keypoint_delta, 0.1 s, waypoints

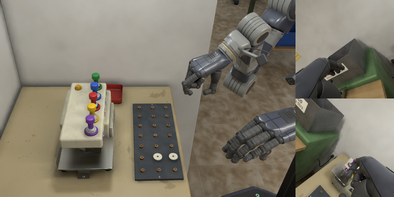R 160 564 740, -20 98 -8, -92 -21 -34, 21, tips 16 22 106, 17 72 108, 6 43 74, -10 40 66, -21 39 59. L 235 522 487, -44 88 -17, 83 47 30, 96, tips 15 12 123, 21 -106 124, 4 -106 125, -13 -107 122, -28 -104 102. Base. Camera 1661, 2 62 79, 100 -4 0

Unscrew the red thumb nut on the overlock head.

R500499497496500500504502503t501500500i500500499m500500501r500500501l500500500 L501500497498501501499500500 B499490486
